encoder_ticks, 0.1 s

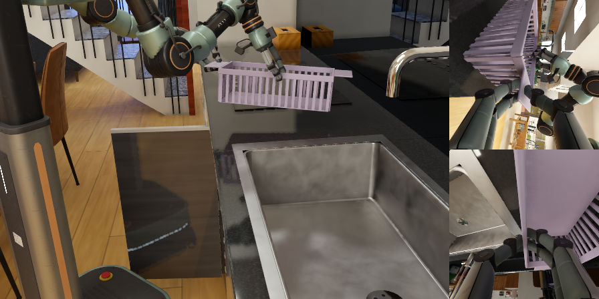R joints 11 12 104 -14 -103 -34, 504 -398 757, 18 -43 -88, 89 46 -5, 0, tips 0 -8 145, 12 9 146, -12 9 146. L joints 40 -15 30 67 -86 72, 523 -144 764, -22 -95 -21, -4 -21 98, 0, tips 0 7 145, 12 -9 146, -12 -7 146. Torso joints 853. Camera -606 -1155 1086, 69 61 -39, 65 -76 -4
2175,2186,3229,1889,874,1661,0,0,-8,145,12,9,146,-12,9,146,2505,1877,2384,2806,1075,2863,0,0,7,145,12,-9,146,-12,-7,146,853

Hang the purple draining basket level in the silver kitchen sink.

2151,2184,3252,1886,873,1675,0,0,12,134,12,-9,137,-12,-8,138,2489,1879,2405,2799,1060,2859,0,0,-14,133,12,10,137,-12,8,138,853
